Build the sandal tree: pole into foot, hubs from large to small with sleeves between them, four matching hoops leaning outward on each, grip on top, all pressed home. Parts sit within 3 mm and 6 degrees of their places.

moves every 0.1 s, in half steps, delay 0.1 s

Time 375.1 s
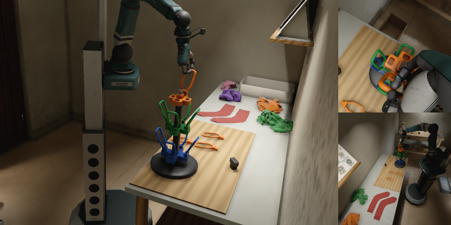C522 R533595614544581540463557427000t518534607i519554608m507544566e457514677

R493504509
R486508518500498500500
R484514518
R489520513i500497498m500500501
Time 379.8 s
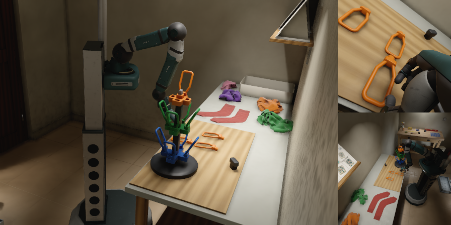C522 R522704670500599512588505453015t517526607i517568608m506544574e519568665

R497528508
hold
hold
hold
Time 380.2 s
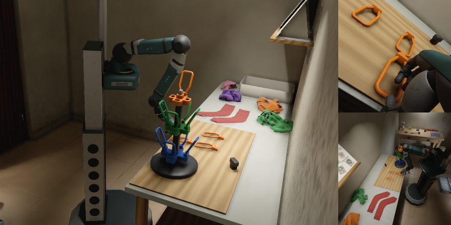C522 R521709671504599509590500456015t517526607i517568608m506544574e521574666

R502514498t500505499i500495500
R502528498
R502528500t500504500i500495500
R502520500t500502500i500495500
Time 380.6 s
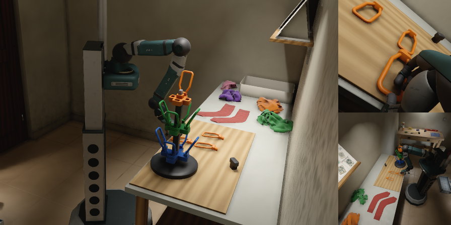C522 R522713671504599509590500456008t517530606i518563608m507544574e522579665

R500512500i500495500
R500508500t500502500i500495500
Rt500503500i500495500
Rt500504500i500495500
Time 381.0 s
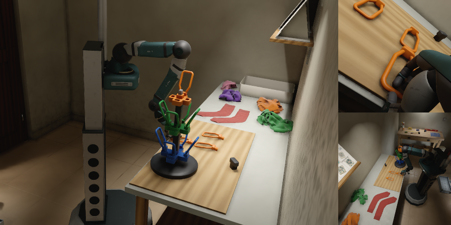C522 R522715671504599509590500456003t517533606i518557608m507544574e523581665

Ri501495500
Rt500499499i500499499
Rt501501499i501498498m500500499
Rt501503498i501497497m500500497
hold
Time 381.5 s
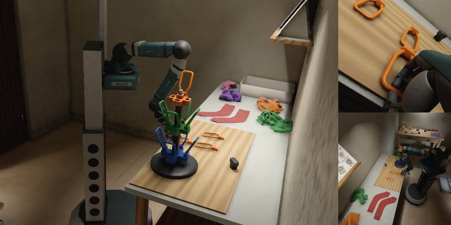C522 R522715671504599509590500456000t518534606i519555607m507544573e522581665

Rt500503499i500497499m500500497
Rm500500497
Rt500503499i500496499m500500497
Rm500500497
R500496500498498502500
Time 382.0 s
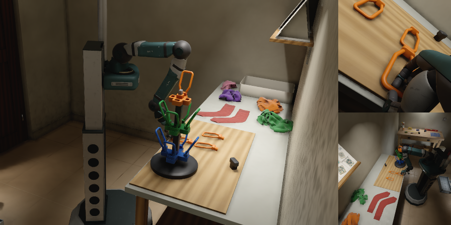C522 R522715671504599509590500456000t518535606i519554608m507544569e522581665

R500482500499492510500m500500497
R502464500500488522500
R508444499506490534500
R516430496510496541500
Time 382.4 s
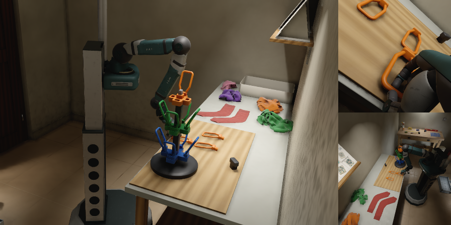C522 R521710671492599509592511461000t518534606i519554608m507544566e519566667

R525426489515502545500
R535430486517508546500
R544438481517508544500
R550444478514508541500
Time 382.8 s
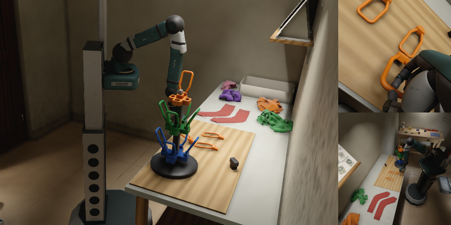C522 R526695669462590521582543462000t518535606i519554608m507544565e509547670

R550454480511506529500
R542466483506504515500
R525482489
R508494497500500502500
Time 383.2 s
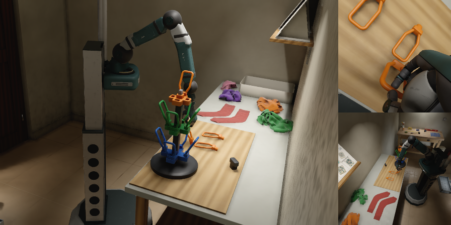C522 R535685665447580528571560463000t518535606i519555608m507544565e507545670

hold
hold
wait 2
R500502498
hold
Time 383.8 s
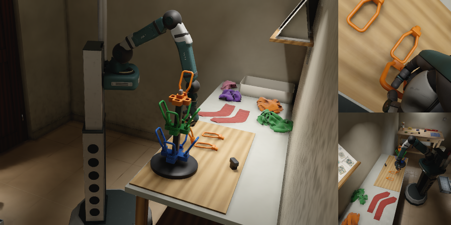C522 R536685665447580528571560463000t518535606i519555609m507544565e507545670

hold
hold
Rt500504499i501495497m500501499
R500498500t500505498i501493496
R498484500m500501498
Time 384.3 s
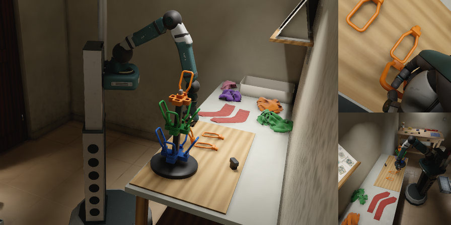C522 R536685665447580528571560463000t518535606i519555608m507544565e507545670

R496464496500500498500t501506498
R484444486498500496500i502492495
R471428475497500494500t500506498
R462418468497498492500
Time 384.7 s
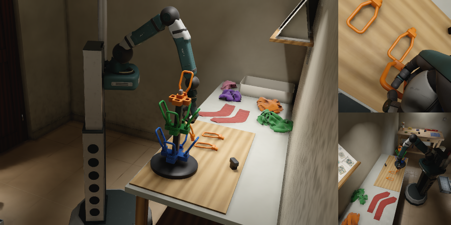C522 R533676663448581527572558463000t518535606i519554609m507545563e499536670

R456414465497498494500
R452414463498500498500
R452414465498500500500
R452414465
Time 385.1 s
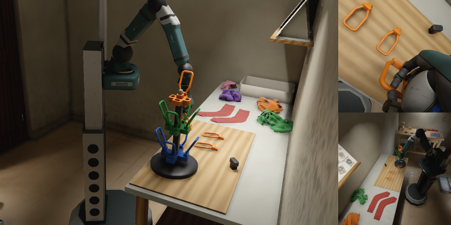C522 R524658655452584525575554462000t518535606i520554609m507545563e480522672

R450414465500498504500
R452414465503498506500
R454412465503500508500
R456412463505500510500
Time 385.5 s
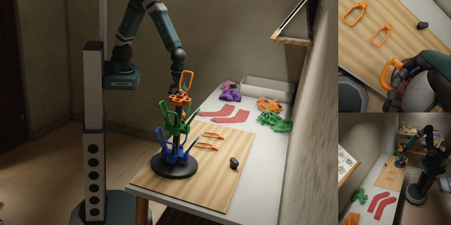C522 R513638648450583525574556462000t518535606i520554609m507545563e463515678

R456414463507500509500
R459414460509502511500
R463412456509502511500
R469412451511502511500
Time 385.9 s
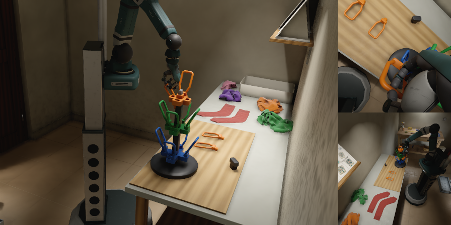C522 R503619640445578529569562464000t518535606i520554609m507545563e454512682

R474414446511502511500
R479418440511502509500
R485422433511502507500
R492430428511504505500
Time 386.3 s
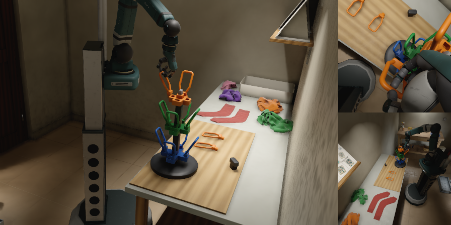C522 R497601628441572536565569468000t518535606i520554609m507545563e454513678

R500442430508504503500
R508464443
R514482460502498500500
R512494481
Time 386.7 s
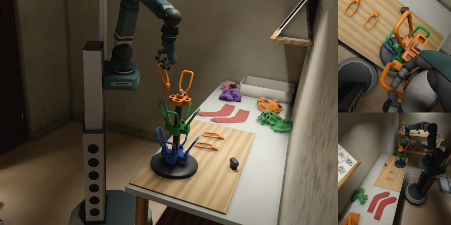C522 R496590614440569540563572470000t517535607i520554609m507545563e458516669

hold
hold
hold
hold
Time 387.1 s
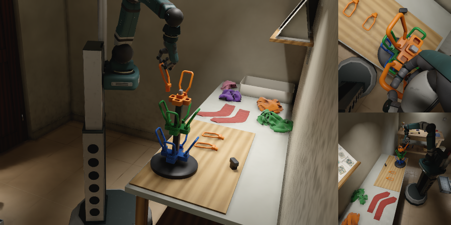C522 R498589612440569540563572471000t517535607i520554609m507545563e459516669

hold
R515502486500502500500
R529506475500504500500
R531508472500504502500t501506498
R522508480
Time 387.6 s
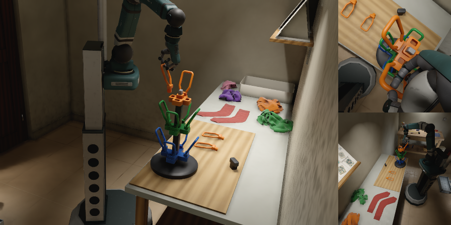C522 R502590609440569541562572470000t517535607i520554609m507545563e463518664

R509504491
hold
hold
hold
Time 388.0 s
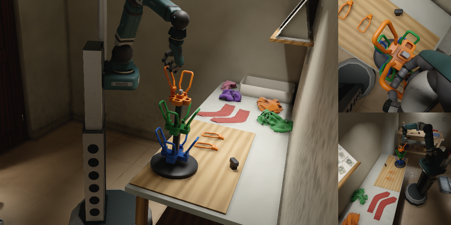C522 R504591607440569541562572469000t518535607i520554609m507545563e464519663

hold
hold
R498502502
R498506502
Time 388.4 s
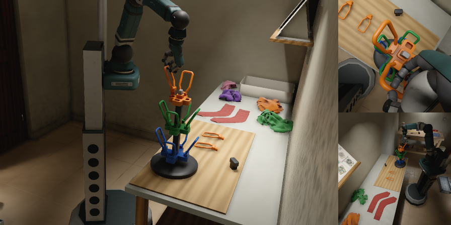C522 R504591607440569541562572469000t518535607i520554609m507545563e464519663

R498508500
R498508500
R500508500
R500508500
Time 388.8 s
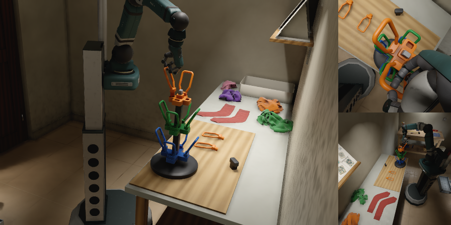C522 R503593607440569541562572469000t518535607i520554609m507545563e464519663

R500510500
R500510500t502506498
hold
hold
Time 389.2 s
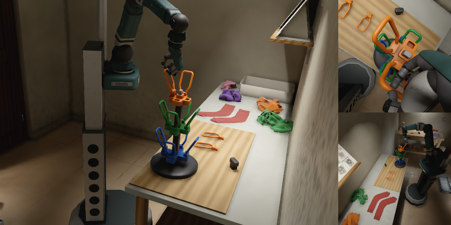C522 R503595607440569541562572469000t518535607i520554609m507545563e464519662

hold
R498512498
R497524494
R498518496500502500500
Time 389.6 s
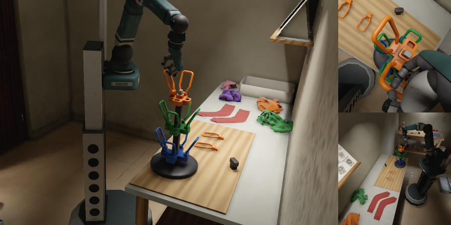C522 R503597607440569541562572469000t518535607i520554609m507545563e464520661

R500506498t501505497i500493495
hold
Ri501494496
Ri501494496
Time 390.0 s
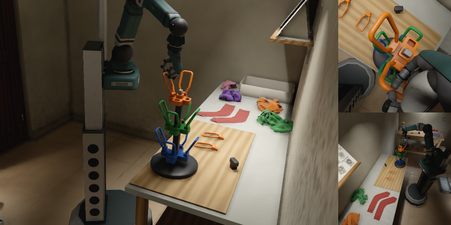C522 R503598607441569542562572469000t518534607i519554608m507545563e464520661

hold
Rt500503499i500497498
Rt499500500i501500500
Rt500498500i500502500
Rt500495501i499504500
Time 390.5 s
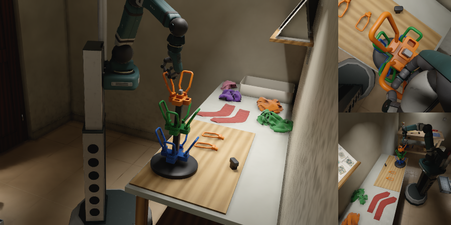C522 R503598607441569542562572469001t518534607i519554608m507545563e464520661

Rt499489499i498513499m500499503
Rt499491500m500499506
Rt499497499m500498507
Rm500499507
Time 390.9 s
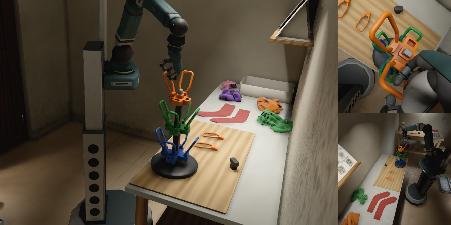C522 R503598607441569542562572469016t517524607i517566608m507544567e464520661

Rt500502500
Rm499501503
R504490498
R511472493500498500500m500500501
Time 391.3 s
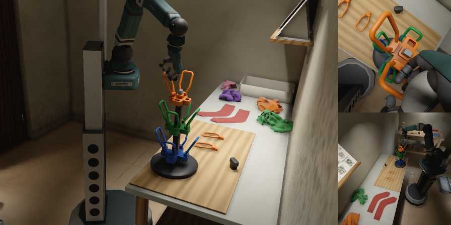C522 R503598607441569542562572469015t517526607i517567607m506543573e464520661

R521454492498496498500m500500501
R528438499494498497500
R546440515485498492500
R572460530476494482500
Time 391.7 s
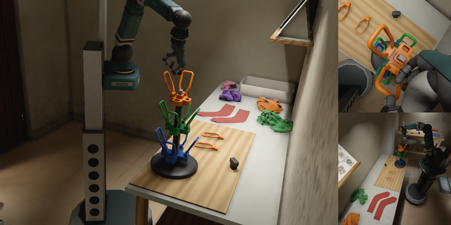C522 R508587606442572538564569467015t517526607i517568608m506543574e465519664

R589488545471494477500
R592510554473496475500
R585528559477498472500
R577544564479498472500
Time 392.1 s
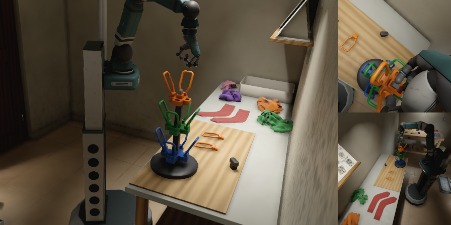C522 R528586615454587520576550458015t517526607i517568608m506544574e463515674

R568556569483500472500
R560566570487500473500
R552574571491500475500
R546580569493502477500
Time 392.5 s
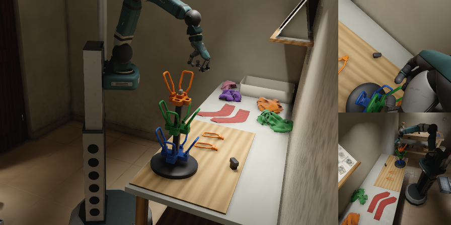C522 R542599629473596510584529455015t517526607i517568608m506544574e460514681

R540586568498502478500
R535590567498500480500
R531592563500500482500
R527594563502500482500
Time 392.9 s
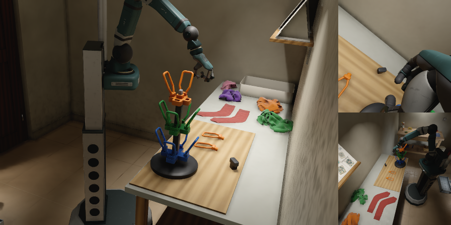C522 R551617642488599508588515454015t517526607i517568608m506544574e465515681

R523596562502500484500
R521598560504500485500
R518600558505500487500
R516598557505498489500
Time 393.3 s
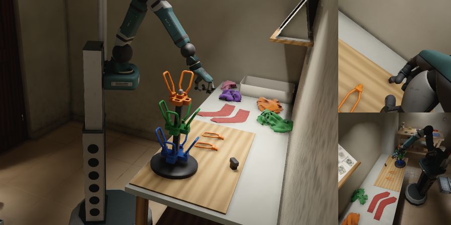C522 R556638655499599510589506454015t517526607i517568608m506544574e477519679

R516598557505498489500
R514600555507498491500
R514600555507498491500
R516598555507498493500
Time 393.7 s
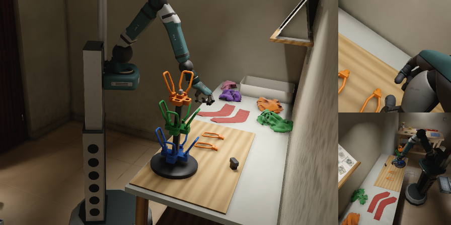C522 R560660666505599514589502455015t517526607i517568608m506544574e495530679

R516596553507498493500
R514596553505496493500
R514598555506494495500
R514598555506496497500
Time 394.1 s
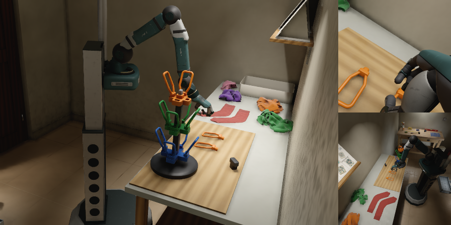C522 R564681678509598519591500458015t517526607i517568608m506544574e512547681

R516596555506496497500
R516594553506494497500
R513582545504494498500
R510562533
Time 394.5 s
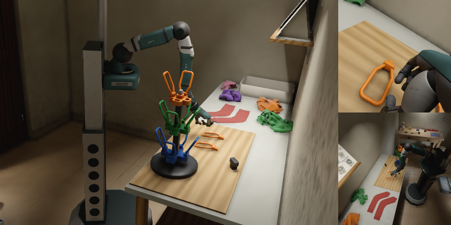C522 R567702690509597523592500462015t517526607i517568608m506544574e523567687

R504538518502498500500
R501516508
hold
hold
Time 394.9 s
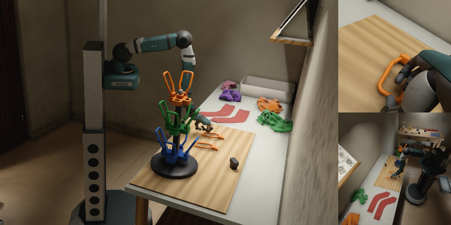C522 R568709693509596524593500463015t517526607i517568608m506544574e525572688

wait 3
R502498500
hold
R500498500
hold
hold
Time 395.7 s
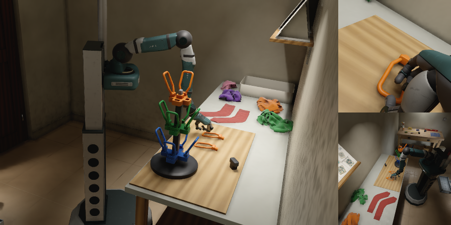C522 R568709693509596524593500463015t517526607i517568608m506544574e524571688

R500514498t501505500i501495500
R500528498500500498500
R500528498i500495500
R502520500t500502500i500495500
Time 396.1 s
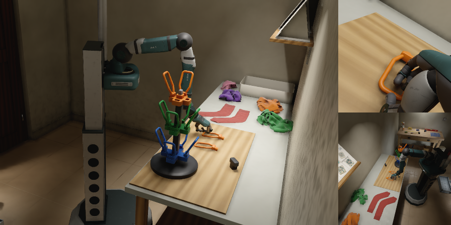C522 R568713693510596524593499463008t518530607i518563608m506544574e526576688

R500514500i500495500
R500508500t500502500i501495500
R500504498t500503500i501495500
Rt500504500i501495500
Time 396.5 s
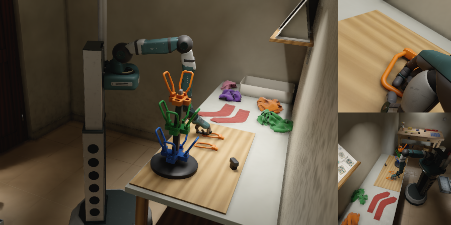C522 R568715693510596524593499463003t518533607i519557608m506544574e526578688

Ri500495500
Ri499500500
Rt500501498i500498498m500500499
Rt500502497i501496497m500500497
Rt500502498i501496498
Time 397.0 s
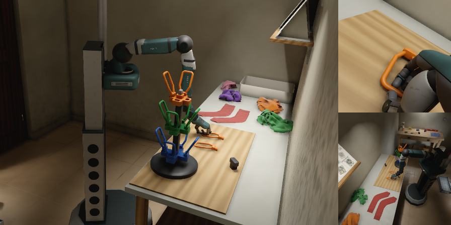C522 R568715693510596524593499463000t518534606i519556608m506544574e526578688

Rt500503499i501496499m500500497
Rm500500497
Rt500502499i500497499m500500497
Rt500502499m500500497
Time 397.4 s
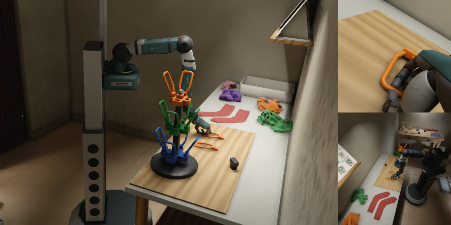C522 R568715693510596524593499463000t518534606i519554608m506544570e526578688

R500498502500500502500
R502480502499496512500
R506460499496494523500i500498499
R512442497498494534500
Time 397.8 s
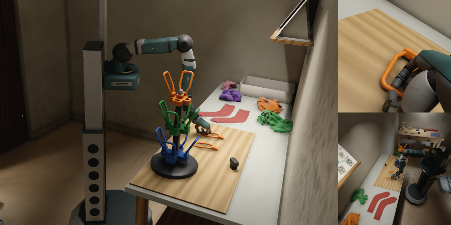C522 R568713693504597524593505464000t518534606i519554608m506544567e525572688

R517432494501498546500t500501499
R527428489501500550500m500500501
R537430486503502550500t500502499i501497498
R544438483503506550500m500501500
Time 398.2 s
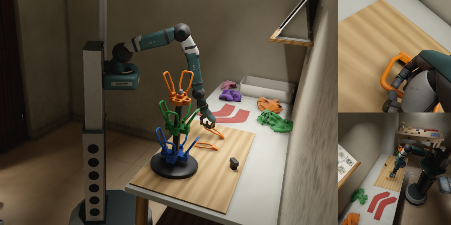C522 R572698691472593524587535466000t518535606i519555608m506544568e520560687

R550444480503506546500t500503499i501496498m500500499
R548456481501504532500m500500498
R540468482502502518500t500502500m500500499
R523482489501502508500i500497498
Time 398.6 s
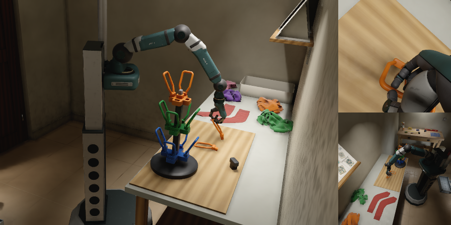C522 R581687687448581527572559464000t518535606i519554608m506544567e522566685

Rm500500501
hold
hold
hold
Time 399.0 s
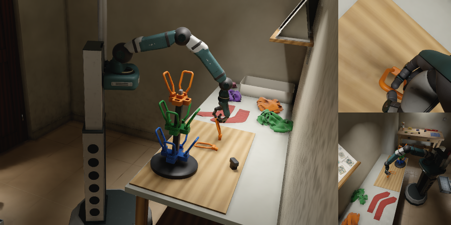C522 R583685687447580528571560463000t518534607i519554608m506544567e523567685

hold
R500502500
hold
R500502500
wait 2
Rt500504498i501496498
R500498500t500505497i501495497m500500498
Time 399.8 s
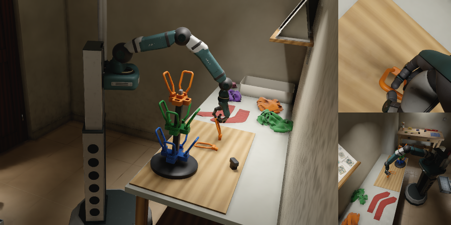C522 R583685687447580528571560463000t518534607i519554608m506544567e523567685

R500484496500502500500t500506497
R497466488500508500500m500500497
R490448467500528498500t500503498i501497498m500501498
R482438446500548498500m500501500
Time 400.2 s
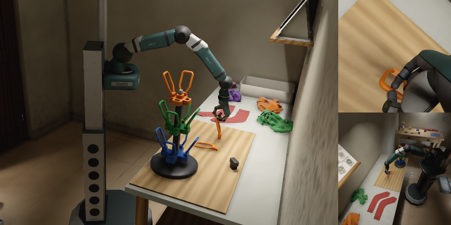C522 R582681685448580531569560459000t518534607i519554608m506544565e520561683

R478432428500562498500t500503499m500500501
R477430422500568496500i500496498m500500502
R477428422500570496500t500504499i500495498m500500501
R477428422502568496500i501495497m500500499
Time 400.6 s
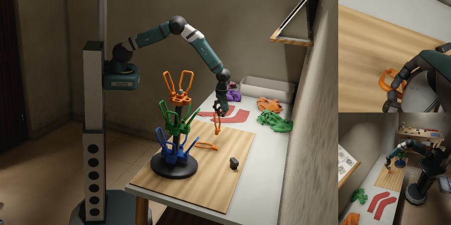C522 R579666670471581550544558432000t518534607i519555608m506544565e511547675

R477428422502568496500t500505498i501494497
R477426422502568496500t501506497i502493496m500500498
R476424424502568496500t501507497
R476424424502568496500
